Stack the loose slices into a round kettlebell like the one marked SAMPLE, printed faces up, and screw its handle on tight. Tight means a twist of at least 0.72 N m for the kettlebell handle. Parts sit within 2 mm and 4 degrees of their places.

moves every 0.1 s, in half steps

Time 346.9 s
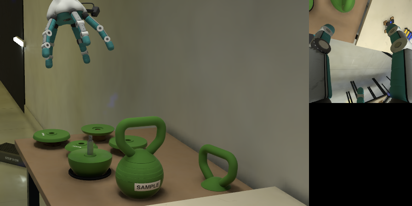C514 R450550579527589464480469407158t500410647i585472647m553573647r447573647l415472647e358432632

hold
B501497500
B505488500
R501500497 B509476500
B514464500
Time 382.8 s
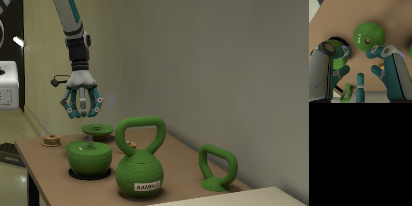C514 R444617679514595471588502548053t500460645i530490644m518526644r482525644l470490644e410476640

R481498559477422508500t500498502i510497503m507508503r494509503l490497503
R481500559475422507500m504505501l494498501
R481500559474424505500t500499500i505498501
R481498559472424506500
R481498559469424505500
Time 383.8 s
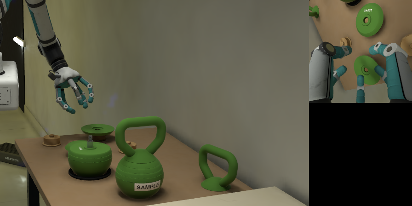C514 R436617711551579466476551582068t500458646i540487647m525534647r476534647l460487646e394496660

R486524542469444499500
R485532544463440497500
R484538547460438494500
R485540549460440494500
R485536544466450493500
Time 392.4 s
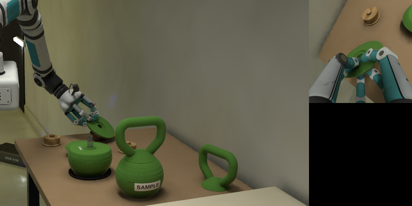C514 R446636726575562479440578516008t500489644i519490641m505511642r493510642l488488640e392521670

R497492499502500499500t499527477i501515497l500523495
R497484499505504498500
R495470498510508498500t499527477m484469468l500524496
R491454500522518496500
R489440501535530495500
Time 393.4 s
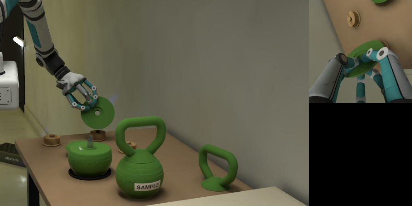C514 R445621727569569480485541590008t500489643i519490641m505511642r493511642l488489641e393507666

R498480496572568480500t499527476i501516497l498525495
R497486499570568479500t499527476i501516498
R497492499567568478500t499527476m484468468
R497496497569570477500t499527476
R497500497571570476500t498527476r519469468
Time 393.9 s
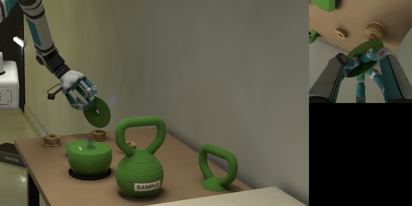C514 R445620727569569480548476585008t500489643i519490641m505511642r493510642l488488641e393505665

R497506497572566474500t498527476i502517498
R495512498570564470500t498527476
R495516498567562469500t498527476
R496520500567560469500t498527475
R498526496562554467500t498527475i502518497
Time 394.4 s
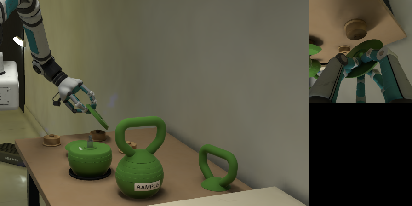C514 R445626727575563480566427517008t500490643i519490641m505511642r493511642l488488641e392511668

R503534492551546468500t498527475m485468468
R505532491536532473500t498527476
R506522493519516480500t498527476
R502510495510506489500t498527475i502519497l498524496
Rt498527475
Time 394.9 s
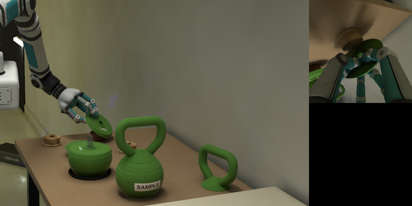C514 R447633726581555478553416485008t500490643i519490641m505511642r493511643l488488641e391522671

Rt498527475i503519497
R498492496499500498500t498527475
Rt498527475i503520497
Rt498527475
R497496499t498527475r519469467
R497502499t498527475
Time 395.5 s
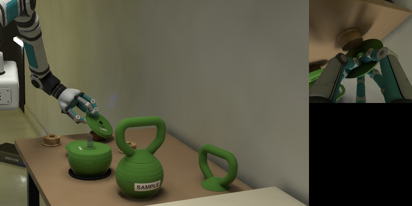C514 R447633726581555478553416486008t500490643i519490641m505511642r494511642l488488641e391523671

R495510498t498527475m485467468l498524497
R491516500t498527475
R487520500t498527475
R483524501t498528475i503520497
R481530502500500500500t498528475
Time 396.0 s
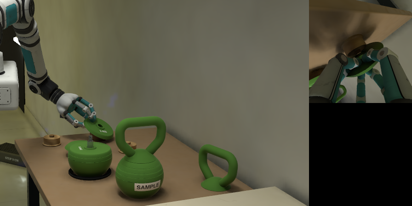C514 R445638726582553477551415486009t500490643i520490642m505512643r494512643l487489642e390528672

R483534501t498528474l499524495
R485534500t500523483i482509485m483471473r518471473l520515480
R485528500
R487524500
R488518497i486512488
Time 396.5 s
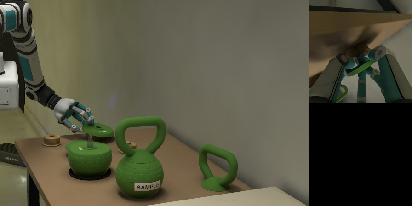C514 R443642727584550477548413486011t500489644i515486639m505514643r495514643l488488641e388536673

R490518498501500513500t500522483i487508490m483471474r517471475l518513483
R492514497t500509492i494506497m491482487r509483488l509508492
R494510496t500491500i505503504m504501500r495501500l494502502
Rt500482502i512501507m512510503r488511504l485499505
R497500497t500481503i514502507m513512504r487512504l483500506
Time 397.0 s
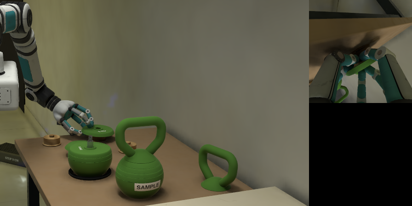C514 R441645727582552477550415486029t500477645i521485644m511519645r489519645l481485644e387536673

Rt500487502i513502505m513511503r487511503l484501504
R501490497t500496500i510504503m505505501r495504501l488503502
R502494495i507506502m501500500r499500500l492505501
Rt500501500i505507501l494507501
Ri503509500l497509500
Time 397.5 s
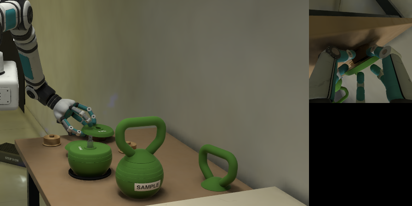C514 R442644727581554477552416486046t500470646i533489648m518525647r482525646l466487648e388534673

Ri501508499m499499500l499509500
Ri499506499l501508499
R497496497i498504499l502506499
R493496499i497503499l503504499
R487496501l504504499
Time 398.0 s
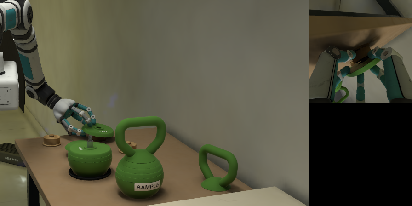C514 R441644727581554477552416486045t500470646i533494648m518524647r482525646l467494647e388534673

R480494505t500497500i499501499m502502500r498502500l501502499
R474492505t500494500i503499499m504505500r496505500l497500499
R469492505t500490500i508497499m505508500r495507500l492498499
R468488506i509495499m505507500r495507500l491497499
R469480505t500499500i502497499m500501500r500501500l499497500
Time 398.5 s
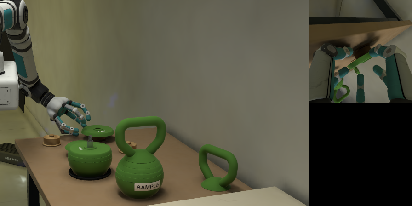C514 R434642729581554477552416486062t500461646i539490646m523531647r477531646l460492646e384534673

R471462504t500499500i501497500m501501500r499501500l500496500
R478448504501500502500t500496500i502497500m503503500r498503500l499495500
R489448501501504506500t500492500i506497500m505507500r495507500l494496500
R499458498500508513500t500490500i509496500m507509500r493509500l491496500
R512472497500512520500t500489500i511496500m507510500r493510500l489496500
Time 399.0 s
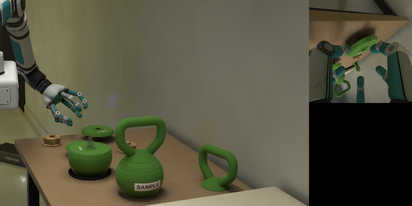C514 R430631730576560475557420484078t500453646i545486646m528538647r472538647l456486646e383524671

R518482496500514524500t500488500i511496500m507510500r493510500l489496500
R522488494501514526500t500488500i511496500m507510500r493510500l488496500
R522486494504514527500t500488500i511496500m507510500r493510500l488496500
R521488493505514526500t500489500i512496500m507510500r493510500l488496500
R521488493505514524500t500489500i512496500m507510500r493510500l489496500
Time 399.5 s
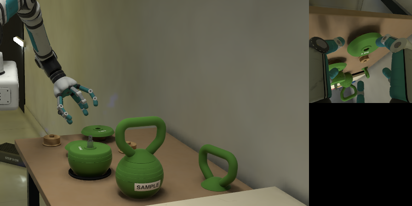C514 R435628729556576468572436473114t500435647i561480647m538552647r462552647l438480647e391517669

R521488493506514523500t500489500i512497500m507510500r493510500l489496500
R521486493509514524500t500489500i511497500m507510500r493509500l489496500
R519488493510512522500t500492500i508498500r495507500
R519490493509512520500l495499500
R513494494507510516500i502499500
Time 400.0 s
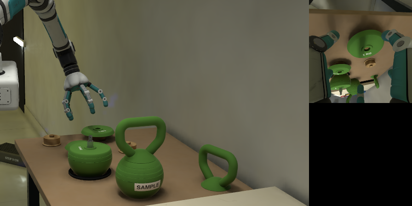C514 R440626728536588469579453460140t500422647i574476647m546563647r454563647l426476647e400511666

R510496493508508512500
R512500492510508513500
R516502493512510517500
R521504493515512517500
R520506491516514517500
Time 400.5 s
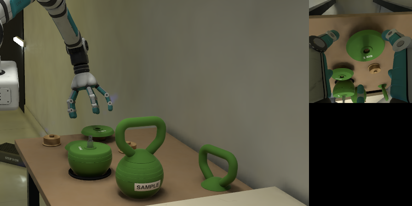C514 R444627727521595476580469449141t500422647i574476647m546563647r454563647l426476647e407507663

R520506491516514517500
R520504491518514516500
R518504492520514515500
R517506490519514513500
R519506489518516511500
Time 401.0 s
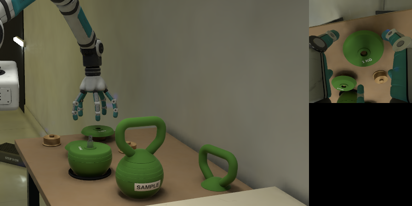C514 R449630726506599490575490435141t500422647i574476647m546563647r454563647l426476647e414503659

R518504492518514511500
R515504493515510509500
R508502494511506504500
R501498497505504502500
hold
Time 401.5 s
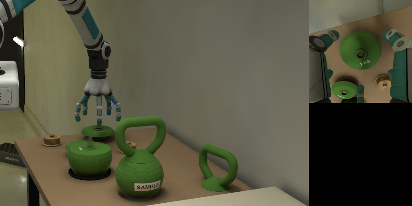C514 R452631725500600500570500429141t500422647i574476647m546563647r454563647l426476647e419500656

R498498496
hold
R498500496
R499510498
R499524498
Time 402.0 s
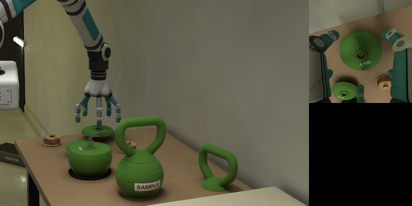C514 R452633725500600500570500429141t500422647i574476647m546563647r454563647l426476647e419501656

R499540498
R499548498
R500546500
R499538498
R498524496
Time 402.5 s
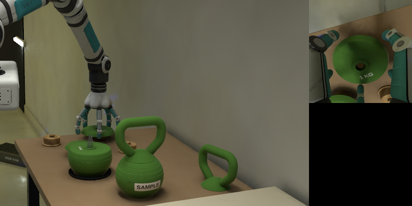C514 R452645725500600500570500429141t500422647i574476647m546563647r454563647l426476647e420509659

R499512498t500503500i498501500m500499500r500499500l501500500
R499506498t500507500i495502500m498497500r502496500l505501500
R498504496t500510500i492503500m496494500r505493500l508502500
Rt500510500i490503500m494492500r506491500l510503500
R499500498t500507500i489503500m494492500r507491500l511504500
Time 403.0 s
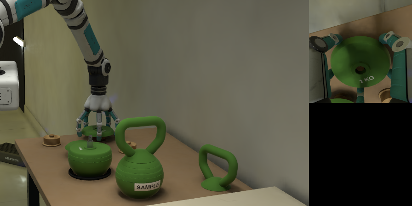C514 R452646725500600500570500429124t500431647i566479647m542557647r459557647l434478647e421511660

Rt500493500i495501500m494492500r503497500l504502500
Rt500497500i496501500m498497500r503496500l504501500
Rt500505501i488504501m494491501r508489501l512504501
Rt500514501i479507500m488484500r513482500l522507500
Rt500513500i478508499m487483499r514481499l523508499
Rt500511500m487483499
R499492498
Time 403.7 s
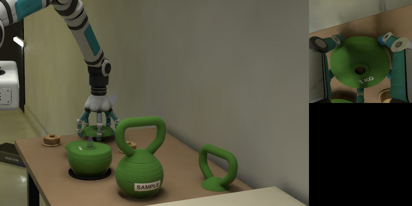C514 R452647725500600500570500429120t500431647i564479647m540554647r460554647l436479647e421512660

R498484496i479507499
R498466495
R500448485
R501440460
R501436431
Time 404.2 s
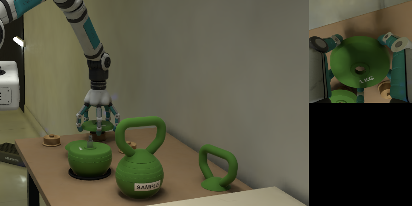C514 R452639721500600500570500429120t500431647i564479647m540554647r460554647l436478647e420503657

R501440407
R501448392
R503458386
R502458389
R502456389
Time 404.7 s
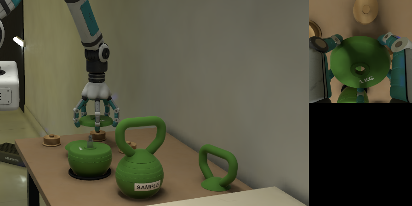C514 R453628694500600501570500429120t500431647i564479647m540554647r460554647l436478647e420483642

R503454386
R503456386
R501460387
R500468385
R501476383
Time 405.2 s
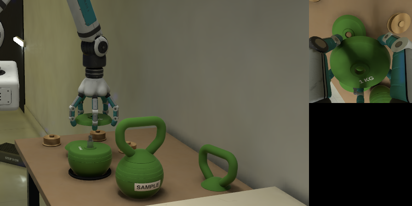C514 R454619664500600501570500429120t500431647i564479647m540554647r460554647l436478647e419469624

R503486386
R503494395
R501498416
R500500438m487485499
R500500461
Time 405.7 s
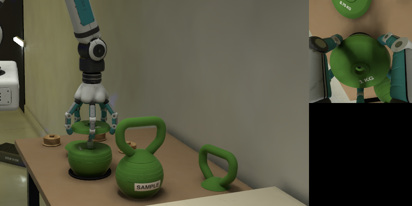C514 R455619640500600500570500429120t500431647i564479647m540554647r460554647l436478647e420464612

R499498474
hold
R498494495
hold
hold
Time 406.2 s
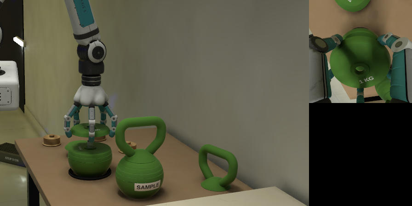C514 R454619636500600500570500429120t500431647i564479647m540554647r460554647l436478647e421464611

R499496498
R499498498
R499506498
R499512498
R499518498
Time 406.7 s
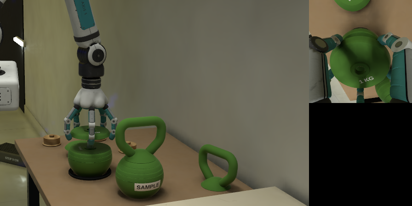C514 R455622636500600500570500429120t500431647i564479647m540554647r460554647l436478647e423466613

R499522498
R499528498
R498528496
R498520496
R499516498t500508501i484505500m490488500r510487500l516506500
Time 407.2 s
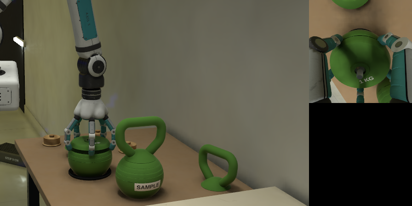C514 R455630636500600500570500429120t500431647i564479647m540554647r460554647l435478647e429471617

R499508498t500503500i494502500m497496500r503496500l505502500
R499508498t500499500i500500501m501500500r501500500l500500501
Ri501500500m501500500r500501500
R497506497m500501500l501500500
R497504497t500500501i499500500r500499500l502501500
